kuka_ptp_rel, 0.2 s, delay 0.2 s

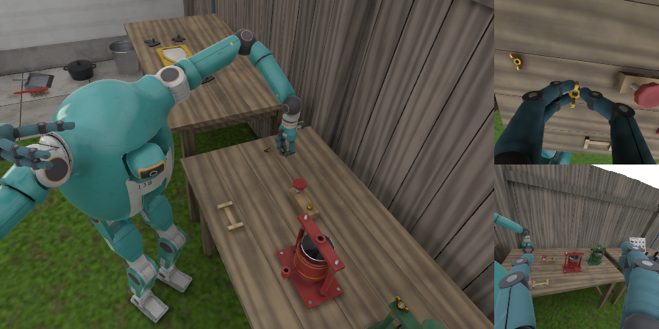R joints 25 76 89 144 -54 83 -63, 185 -252 1337, 77 63 -10, 64 -74 21, 126, tips 0 -75 146, 12 74 147, -12 74 147. L joints 95 99 -110 103 -80 59 -10, 386 488 870, 0 1 -100, 88 -48 0, 7, tips 0 12 144, 12 -10 146, -12 -13 146. Torso joints 470. Base. Camera 778 -490 1794, -36 62 -70, 84 54 5

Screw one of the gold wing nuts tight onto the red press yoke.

R: PTP_REL {A1 0.01, A2 0.04, A3 0.03, A4 0.03, A5 0.02, A6 -0.01, A7 0.07}
L: PTP_REL {A1 2.45, A2 -4.36, A3 3.24, A4 2.88, A5 0.56, A6 3.23, A7 11.88}
L: GRIP(0.0)
